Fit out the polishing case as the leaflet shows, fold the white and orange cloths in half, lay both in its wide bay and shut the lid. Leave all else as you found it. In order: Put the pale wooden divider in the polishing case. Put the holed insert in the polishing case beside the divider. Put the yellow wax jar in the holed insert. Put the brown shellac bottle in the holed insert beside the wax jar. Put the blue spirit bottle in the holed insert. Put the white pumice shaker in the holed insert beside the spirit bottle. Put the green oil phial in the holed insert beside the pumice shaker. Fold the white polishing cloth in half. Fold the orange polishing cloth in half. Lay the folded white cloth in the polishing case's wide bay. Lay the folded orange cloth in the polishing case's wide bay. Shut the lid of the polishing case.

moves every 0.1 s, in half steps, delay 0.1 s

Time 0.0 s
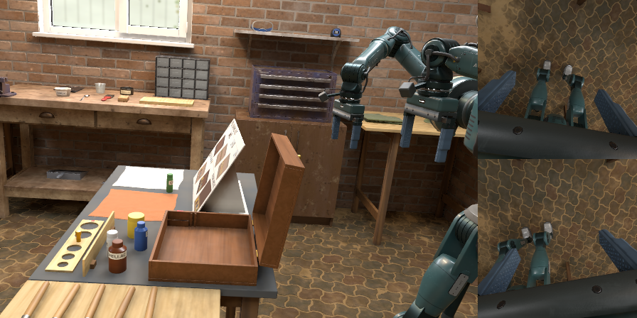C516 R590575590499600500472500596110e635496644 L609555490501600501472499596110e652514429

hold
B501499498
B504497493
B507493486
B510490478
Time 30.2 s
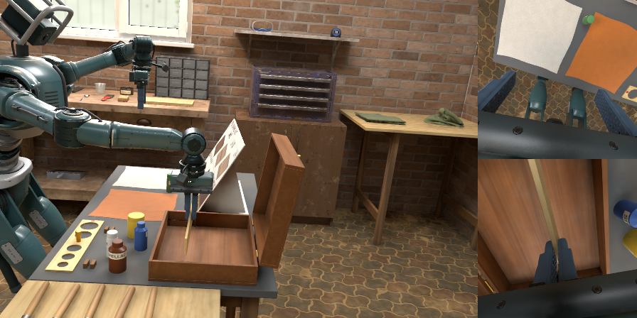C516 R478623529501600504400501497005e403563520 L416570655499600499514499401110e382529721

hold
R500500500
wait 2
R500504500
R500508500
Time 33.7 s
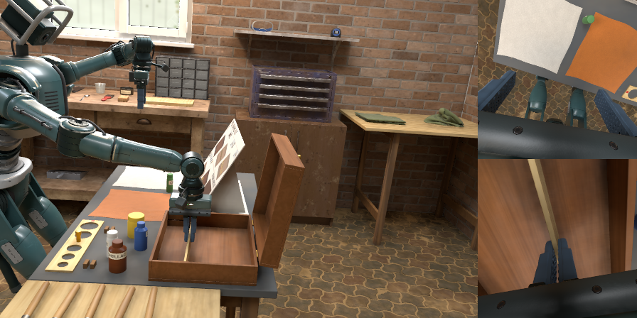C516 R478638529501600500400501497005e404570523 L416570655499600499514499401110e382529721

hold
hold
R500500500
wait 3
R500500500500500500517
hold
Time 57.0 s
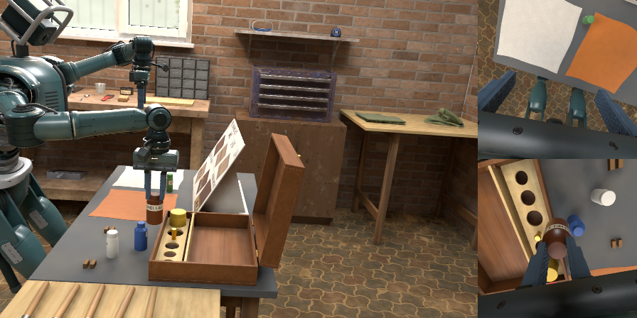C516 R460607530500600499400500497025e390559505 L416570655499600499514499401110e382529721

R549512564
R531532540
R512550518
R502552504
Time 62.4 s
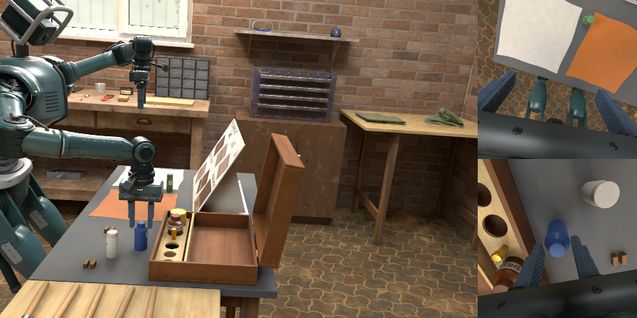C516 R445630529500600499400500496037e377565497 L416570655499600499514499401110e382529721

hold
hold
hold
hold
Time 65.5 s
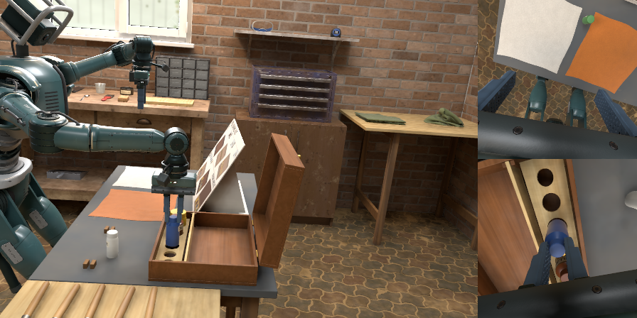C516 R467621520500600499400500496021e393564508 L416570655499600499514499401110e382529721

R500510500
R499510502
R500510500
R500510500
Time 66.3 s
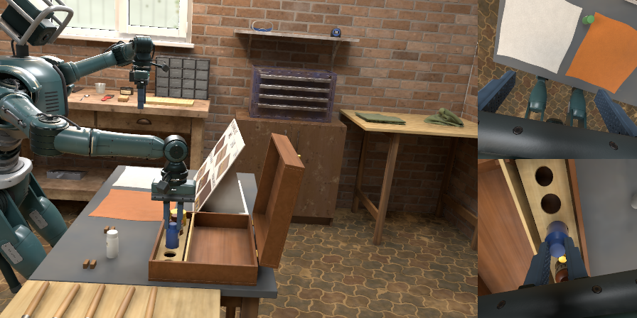C516 R467626520500600499400500496021e393566509 L416570655499600499514499401110e382529721

R500508500
R500510500
hold
hold
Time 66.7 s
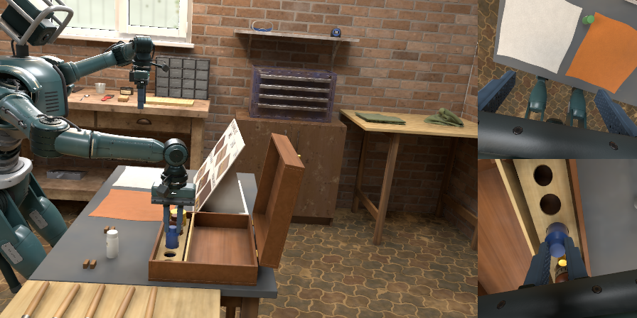C516 R467628520500600499400500496021e393566509 L416570655499600499514499401110e382529721

R500504500500500500514
hold
hold
hold
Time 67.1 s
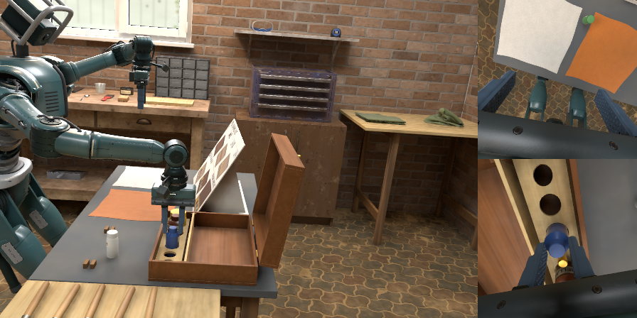C516 R468629520500600499400500496035e393567509 L416570655499600499514499401110e382529721

R500496500
R500480500
R496464499500500500504
R473456497
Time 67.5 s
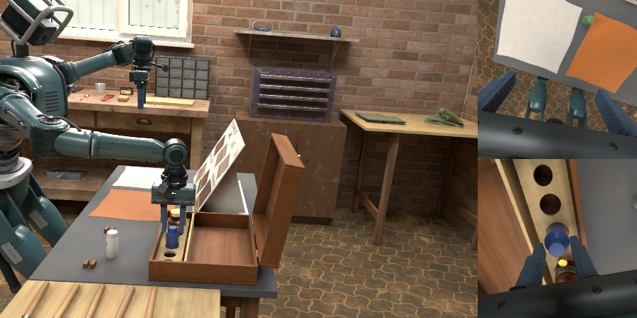C516 R467626520500600499400500496035e393565508 L416570655499600499514499401110e382529721

R450460493502500501505
R427478490
R413498490500500500505
R406506490
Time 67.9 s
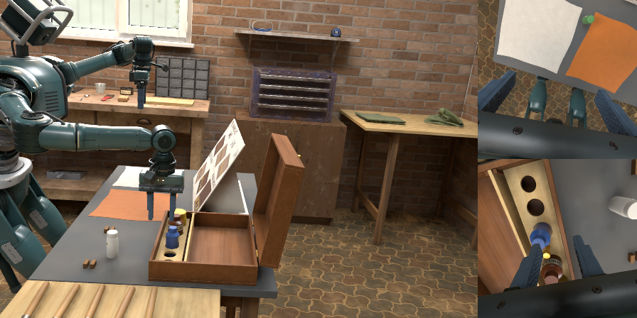C516 R455619519501600499400500496048e379562498 L416570655499600499514499401110e382529721

R406506490502500501504
R413506490
R423506490
R444510494
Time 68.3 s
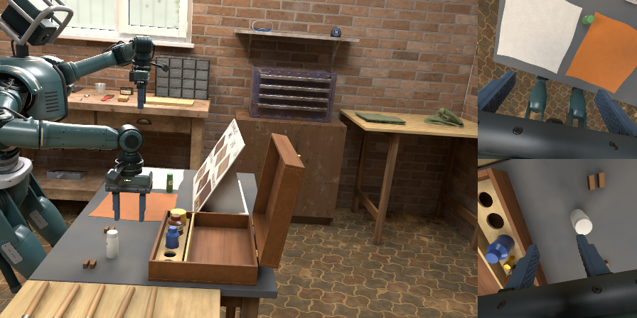C516 R435620516501600499400501496052e362558490 L416570655499600499514499401110e382529721

R466514497
R487510498
hold
R500500500
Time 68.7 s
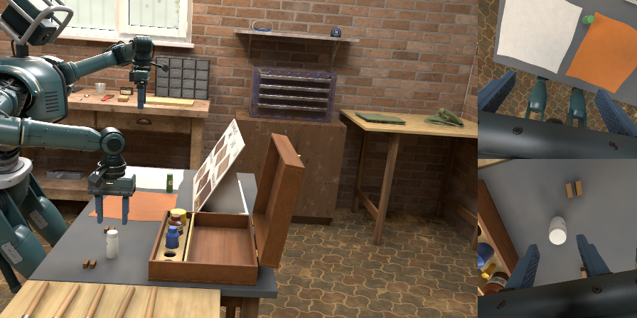C516 R429623515500600499400500496052e359557489 L416570655499600499514499401110e382529721

hold
R500502500
R500516500
R501532498500500500496
R499536497
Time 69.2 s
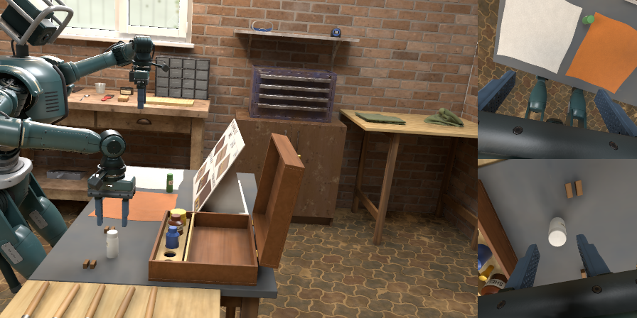C516 R429627515500600499400500496048e359558489 L416570655499600499514499401110e382529721

R498532499500500500495
R500524500
R500518500
R500512500
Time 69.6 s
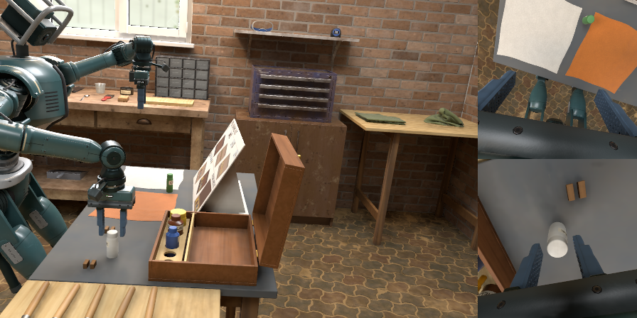C516 R429632515500600499400500496043e360559489 L416570655499600499514499401110e382529721

hold
hold
R500498500500500500478
hold
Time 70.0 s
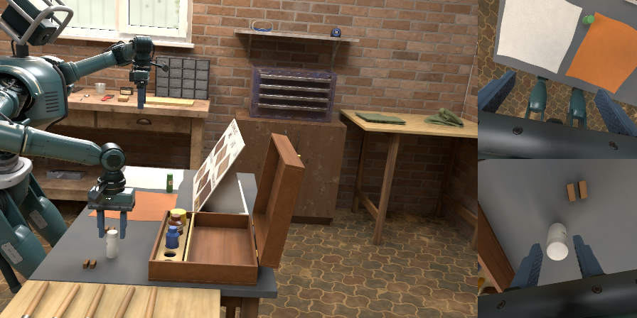C516 R429632515500600499400500496036e360559489 L416570655499600499514499401110e382529721

hold
R500500500
hold
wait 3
R500478500
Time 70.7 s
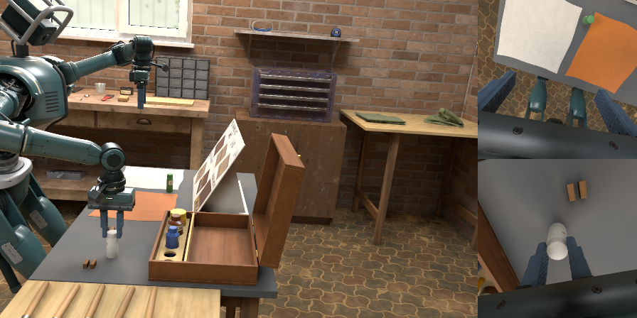C516 R429632515500600499400500496026e360559489 L416570655499600499514499401110e382529721

R500454500
R504430501
R513416499
R543430493
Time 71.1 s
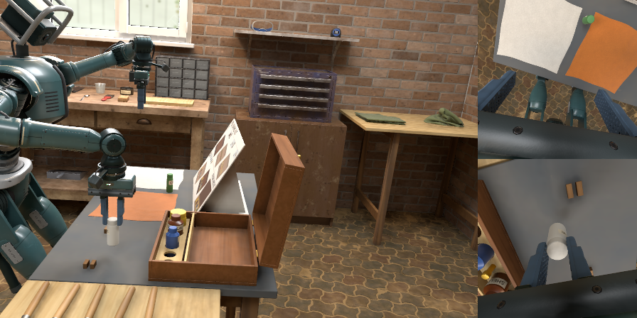C516 R431616515501600499400501496026e359557489 L416570655499600499514499401110e382529721

R578458484
R599482481e583514531
R603496482e589508540
R604500480
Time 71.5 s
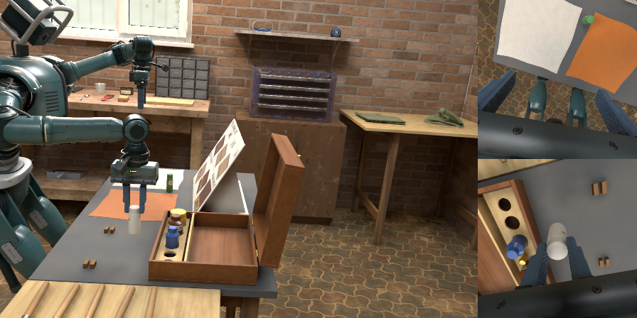C516 R449612512500600500400500496026e376560495 L416570655499600499514499401110e382529721

R601504481
R582518485
R555534489
R529542493
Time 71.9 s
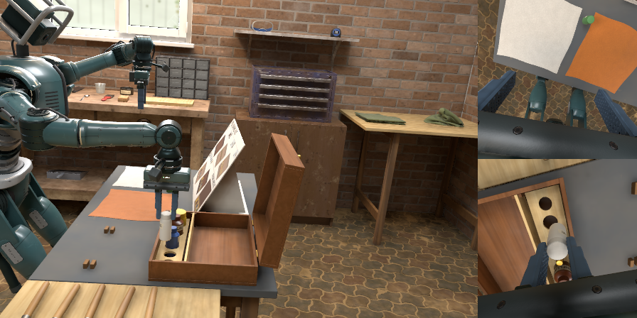C516 R467616509499600500400499496026e392562507 L416570655499600499514499401110e382529721

R508542498
R501526498
hold
hold
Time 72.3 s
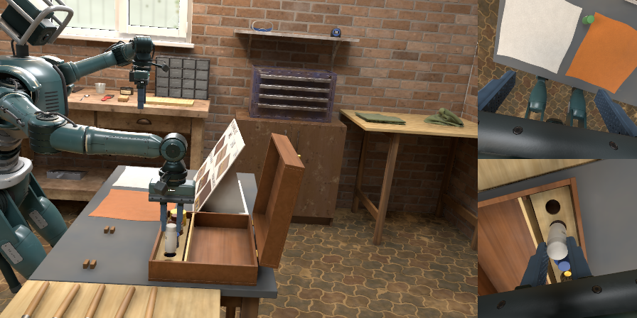C516 R468621508500600500400500496026e393564508 L416570655499600499514499401110e382529721

hold
R500502500
R497506501
R497510501
R500512500
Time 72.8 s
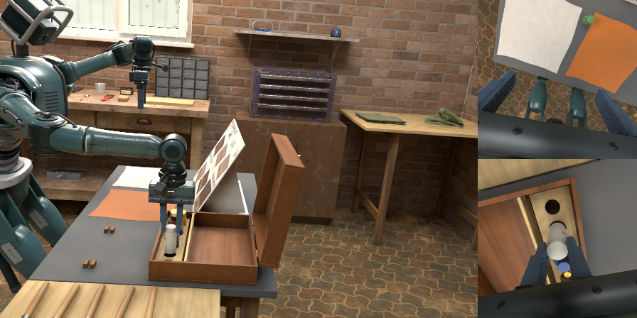C516 R468623508500600500400500496026e392564508 L416570655499600499514499401110e382529721

R500512500
R500512500
R500510500
R500510500
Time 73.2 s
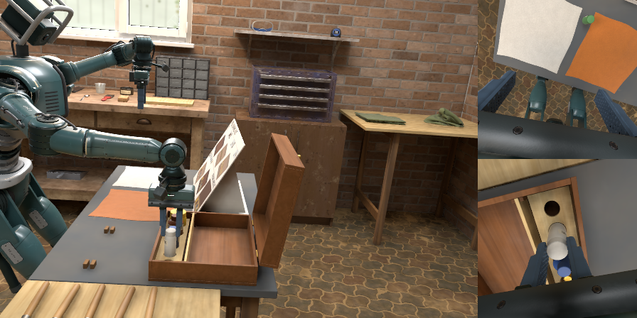C516 R468625508500600500400500496026e392565508 L416570655499600499514499401110e382529721

R500510500
R500512500
R500512500
R500510500
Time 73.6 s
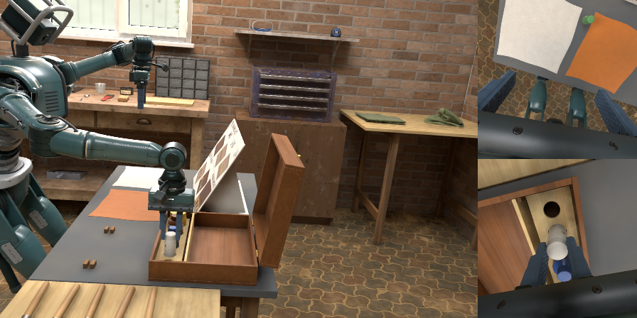C516 R468628508500600500400500496026e393566508 L416570655499600499514499401110e382529721

R500510500
R500512500
R500512500
R500506500
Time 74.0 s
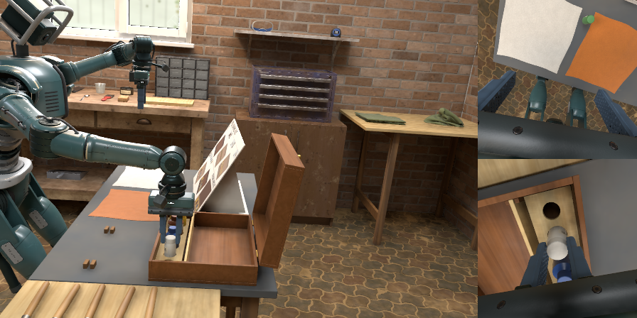C516 R468630508500600500400500496026e393567509 L416570655499600499514499401110e382529721

R500502500
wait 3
L503500499
L511502498499502494500
L521504497495504489500
L530504498494504484500
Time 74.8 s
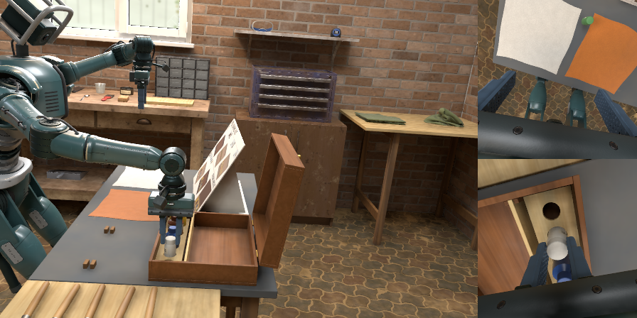C516 R468630508500600500400500496026e393567509 L418571655502600498513498401110e382530722

L542504499494506479500e494500508
L550502497494508477500e493496507
L559500498494510470500
L569496500493514464500
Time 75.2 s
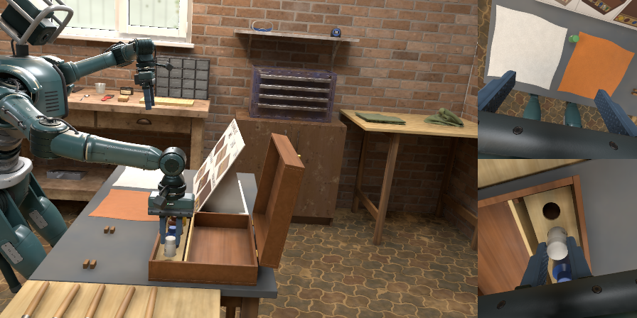C516 R468630508500600500400500496026e393567509 L427571655518598493507491401110e381530724

L577490500494518458500e490506515
L581482501498520453500e489506517
L583472502500524450500e489508517
L583464505503528445500e485506519
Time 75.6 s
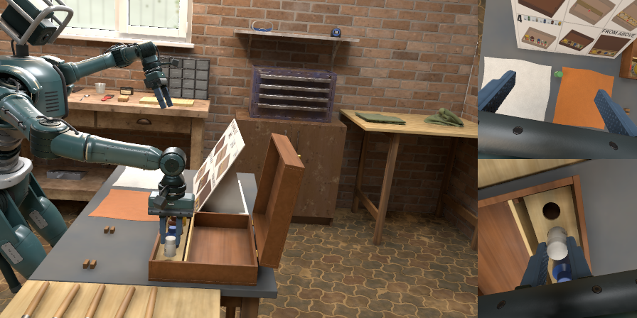C516 R468630508500600500400500496026e393567509 L444568655548587485489489401110e379532727

L580454505509530439500
L574444504514534435500
L564438501520538434500e483512522
L550432497526540428500e480510523
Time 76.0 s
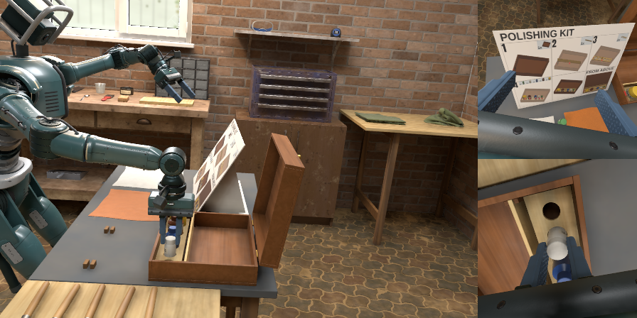C516 R468630508500600500400500496026e393567509 L462557656577558475464508407110e376535731

L533430490533542428500e480512523
L514436486540544428500e480514523
L497442479547546426500e480516523
L482450476552546424500e478514522
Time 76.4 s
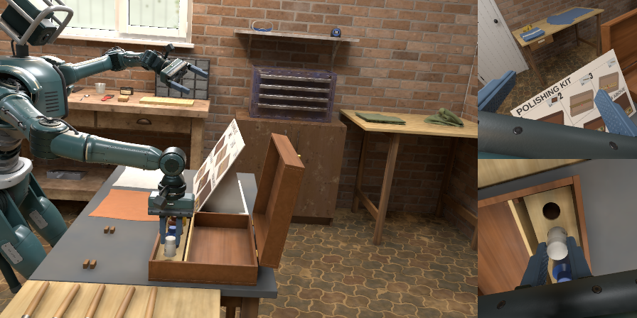C516 R468630508500600500400500496026e393567509 L467543653588521457453555431110e371537736

L471462478557542425500e480514520
L459476478561542425500
L449500479566542429500
L441524480570542431500
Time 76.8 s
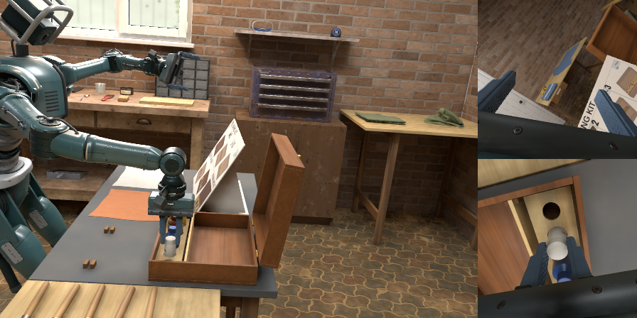C516 R468630508500600500400500496026e393567509 L460536649574498433483596479110e366540740

L435546486573544433500
L434570495575544437500e477512516
L436588506575544442500e477514516
L441602521575544449500e478512514
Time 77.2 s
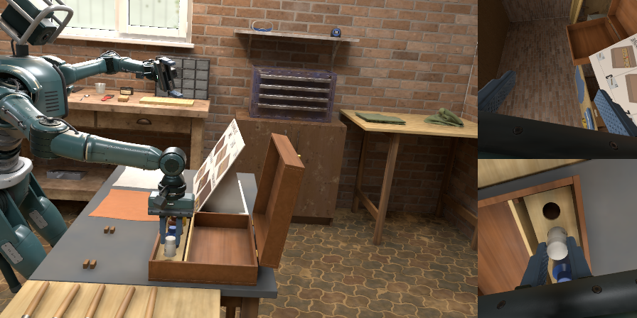C516 R468630508500600500400500496026e393567509 L445548647549511414534589531110e361542744

L442610536576546454500e478514514
L447618551574546460500
L453618567573544467500
L456614581571542473500
